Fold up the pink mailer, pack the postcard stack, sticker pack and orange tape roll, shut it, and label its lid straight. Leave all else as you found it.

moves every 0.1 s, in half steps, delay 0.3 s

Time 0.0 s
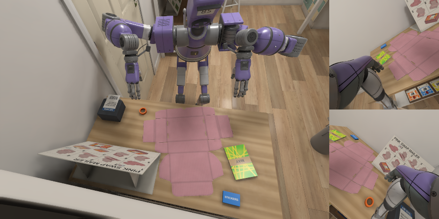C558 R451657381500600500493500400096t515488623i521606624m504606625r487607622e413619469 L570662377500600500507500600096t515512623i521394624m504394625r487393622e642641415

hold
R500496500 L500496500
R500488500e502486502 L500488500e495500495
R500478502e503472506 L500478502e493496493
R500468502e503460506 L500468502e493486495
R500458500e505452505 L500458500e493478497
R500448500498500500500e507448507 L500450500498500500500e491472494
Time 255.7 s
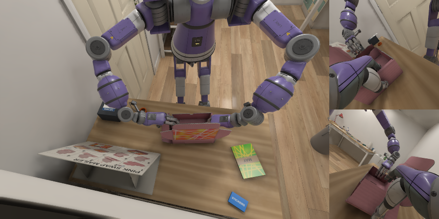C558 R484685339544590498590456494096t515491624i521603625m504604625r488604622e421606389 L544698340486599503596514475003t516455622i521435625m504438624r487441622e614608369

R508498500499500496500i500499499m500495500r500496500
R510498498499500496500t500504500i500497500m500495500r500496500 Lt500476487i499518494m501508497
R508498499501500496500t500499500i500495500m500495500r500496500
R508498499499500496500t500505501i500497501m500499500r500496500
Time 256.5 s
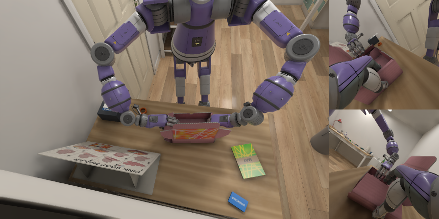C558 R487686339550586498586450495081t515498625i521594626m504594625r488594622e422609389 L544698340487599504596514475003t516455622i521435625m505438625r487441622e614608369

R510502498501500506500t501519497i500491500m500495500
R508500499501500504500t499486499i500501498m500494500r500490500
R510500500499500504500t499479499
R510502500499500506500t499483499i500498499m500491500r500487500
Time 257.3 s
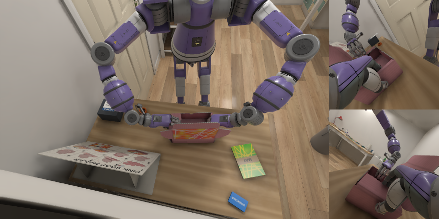C558 R491687339545589498589455495056t515508624i521579626m504580625r488580622e423607387 L544698340487599504596514475003t516455622i521435625m505438625r487441622e614608369

R512516500502500530500t502532496i500485497m500492498
R512520500502500534500t503538492i500482496m500489497e525470469
R508522499502500534500m500493498e527474471 Lr500503498
R508520500502500530500t503526493i500488498m500491499r500495500e531476470 Lm500506498
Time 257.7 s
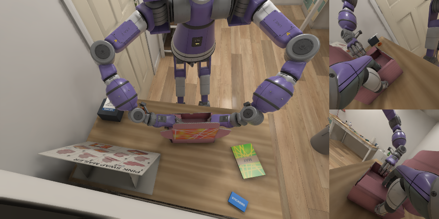C558 R493689339529596499595471494051t515511624i521575625m504579625r488576622e427601382 L544698340487599504596514475003t516455622i521435625m505438625r488441622e614608369

R506518501502498520500t502519495i500493499m500494500r500492500e526484477
R504518501503498514500t502515496m500496500e519498484
R502518500501500508500t502512497i500501501m500500501
R502518500501500504500t501510498i500502501
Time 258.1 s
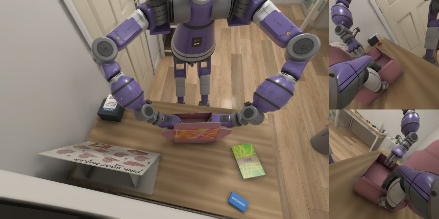C558 R493693339508600499599492494020t515529622i521561622m504568623r488573622e430596378 L544698340487599504596514476003t516457623i521437625m505440624r488442620e614608369

R500516502
R498512502t501517495i500491498m500494499r500496500e491520508
R496510501501500496500t503524491i499487496m500492498r500494500e486526513
R494510501501500494500i499488496m500493498e485526515
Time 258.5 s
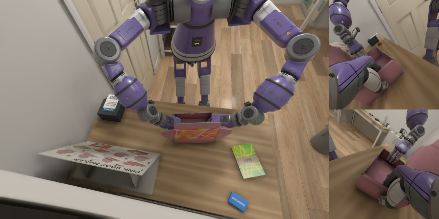C558 R492696339501600500600499494016t515531622i521560623m504565624r488566622e433596376 L544698340487599504596514476003t516456623i521437625m504439625r488442620e614608369

R498506500500500490500t503523491i499490497m500494499r500495500e486522515
R498504500500500490500i500488496r500496500
R498504500500500490500t503522491i500486495m500495499r500496500 Lt500474486i499516494r500501500
R496506501500500490500t503523491i500485494m500493498r500496499
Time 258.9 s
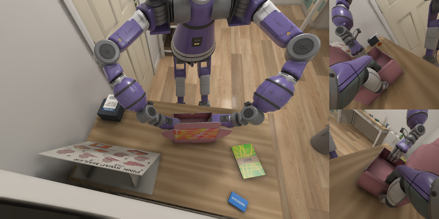C558 R491697339503600500600497494005t515537621i520556623m504558622r488561622e430601379 L544698340487599504596514476003t516457623i521437625m504440625r488442620e614608369

R496504501498500490500t503524490i499484493m501492497r500494497
R496504501498500490500
hold
hold
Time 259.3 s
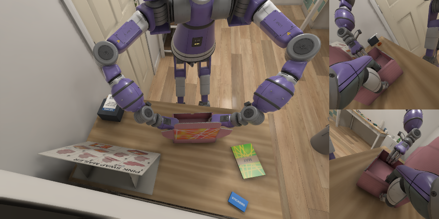C558 R490697339510599500599490494004t515538622i521556624m504557624r488558622e428604381 L545698340487599504596514475003t516456623i520437625m504439625r488442621e614608369

hold
hold
hold
hold
hold
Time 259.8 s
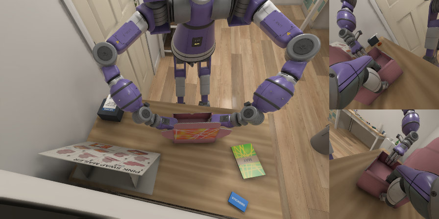C558 R490697339513599499599487494004t515538622i520555624m505557623r487557622e427605382 L544698340487599504596514475003t516456623i520437625m504439625r488442621e614608369

Rt502523490m500492495
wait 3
Lt499486494i500508497m500503498
Lt500499500i500501500m500501500r500501500
Lt500501500i500499500m500499500r500499500
Lt500501500i500498500m500498500r500498500
R498504500m500491495 Lt500501499i500498500m500497500r500497500
Lt500501499i500497500m500497500r500496500
Lt499514500i500491500m500492500r500491500
Lt499518500i500493500r500491501
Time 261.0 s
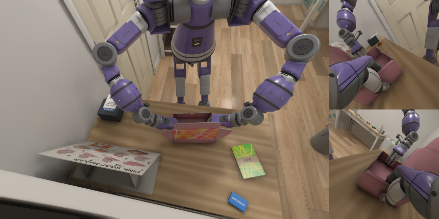C558 R490697339514599499599486494004t515538622i520556624m504557623r487557622e427605382 L544698340487599504596514475009t516460623i520434625m504437625r488440621e614608369

Lt499515501i500496500m500496500
Rt502522491i500485494m501490495r501495498 Lt500506501i501501501
Li501503500
hold
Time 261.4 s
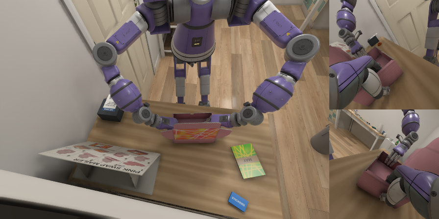C558 R490697339514599499599486494004t515538622i520556624m504557623r487557622e427605382 L544698340487599504596514475033t515476623i520427625m504430625r488430622e614609369

Li500502500
hold
L500486500
Rm500489494 L498458500
L498436498
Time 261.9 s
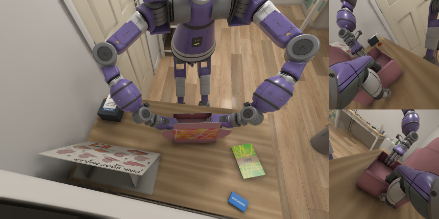C558 R490697339514599499599486494004t516537622i522555624m505556623r487557622e427605382 L544698340487599504596514475032t515477624i521430625m504430625r488430622e614609369

L498430498
L489436504496498503500
L474440515489496508500
L460452524482494514500
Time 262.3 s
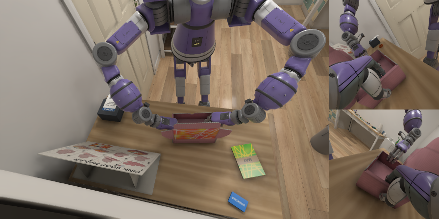C558 R490697339514599499599486494003t516537622i522555624m505556623r487557622e427605382 L543690340487599503596514475032t515477624i521430625m504430625r488430622e616603369

L447466530477492519500
L437474534474492523500
L437476534474492523500
Rt501521491m500489493 L452482527479492518500
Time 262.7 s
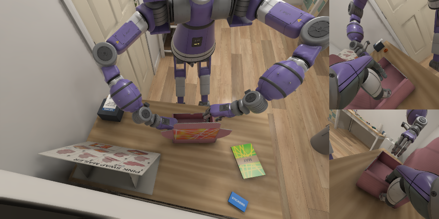C558 R490697339514599499599486494003t516537622i522555624m505556623r487557621e427605382 L537677343480598494596518477032t515477624i521430625m504430625r488430622e621594372

L476492515
hold
hold
hold
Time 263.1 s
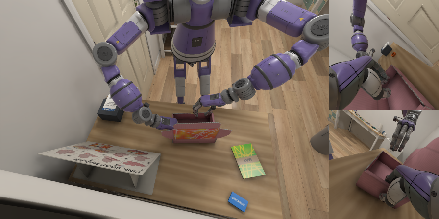C558 R490697339514599499599486494004t516537622i522555624m505556623r487557621e427605382 L526673348469592477594527479032t515477624i521430625m504430625r488430622e622595372

hold
Rt501521492i497485493m499488493 L500498500
L498498502
hold
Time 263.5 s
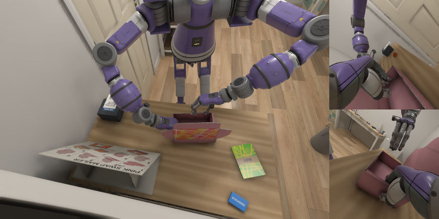C558 R490697339514599499599486494003t516537622i522555624m505556623r487557621e427605382 L525672349468592476594527479032t515477624i521430625m504430625r488430622e622595372

hold
hold
Lt500501500i500498500
Lt500508502i499489502m500508496r500505498
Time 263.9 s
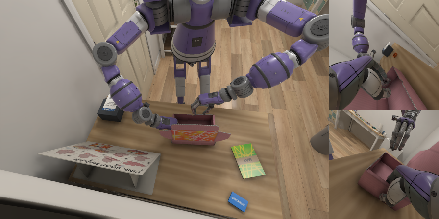C558 R490697339514599499599486494003t515537622i518555624m502555623r488555621e427605382 L525672349468592476594527479032t515477624i521430625m504430625r488430622e622595372

Lt500521502i497477502m501523477r501521485
Lt500529500i495471499m501524462r502528467
Rm503489492r501498499 Lt500527497i495477496m503514462r502523454
Lm502505475r501509461
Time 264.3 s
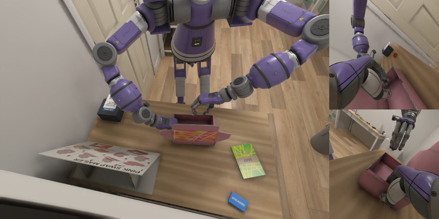C558 R490697339514599499599486494003t515537622i518555624m502555623r488555621e427605382 L525672349468592476594527479038t515482625i521423627m504435622r488433620e622595372

Lm500502491r500501479
R498506500 Lm500501494r500499493
Rr500499500
Lr500500499
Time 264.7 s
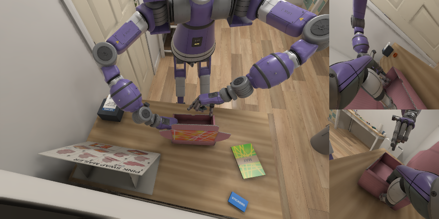C558 R490697339514599499599486494003t515537622i518555624m506555622r488555621e427605382 L525672349468592476594527479070t515512623i515396624m507457578r490460568e622595372

hold
hold
hold
hold
hold
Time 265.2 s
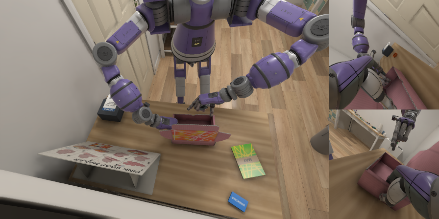C558 R490697339514599499599486494003t515537622i518555624m506555622r488556621e427605382 L525672349468592476594527479071t515512623i515396624m506457575r490460566e622595372

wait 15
L480502502496500503500t500490501i500505501
L460504503493502507500t500485502i500510501
L448504506493502507500t500485499i500512501
L448504506493500507500t500488493i500508499
Rt501521492i501484493 L448502506491500508500t500489486i500508491
L450504505491502508500t501490485i500510485
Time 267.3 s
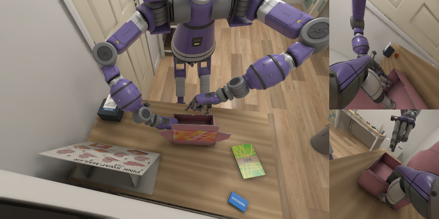C558 R490697339514599499599486494003t515537622i518555624m506555622r488556621e427605382 L518673350464589473593530477052t515499624i515407626m506457575r490460566e618597370

L450504503491502508500t501491489i501510484
L450504503491500508500i501509490
L450504505491500508500i500503496
L448504506493502505500t500496499i500503499
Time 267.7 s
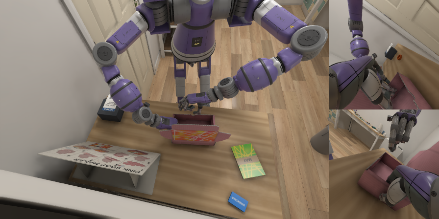C558 R490697339514599499599486494003t515537623i518555624m506555622r488556621e427605382 L507673351460586468591533474031t516485609i516421612m506457575r490460566e611601367

L450506505493502505500t500498499i500502499
L452510505493500505500t500495499i501506498m500500498r500499498
Ri502483492m499489494 L452518505t500501500i500501500m500499500r501500500
L454522505498500502500t501496499i501505499m500500498r500500499
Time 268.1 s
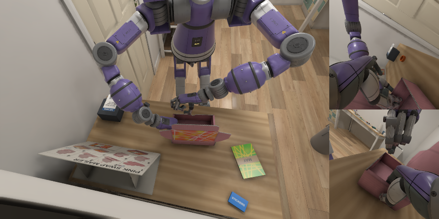C558 R490697339514599499599486494003t515537623i518555624m506555622r488556621e427605382 L498674351456583464589535472025t516480606i516425608m506457575r490460566e605604364

Ri500485493 L454526505t501501501i500499501m500500501r500500501
Rt500521492i497489495m500490495 L460528503t500499500i500502500m500501500
L476534502t500502501i500497501m500500501
Ri500485493 L494540501i500498500
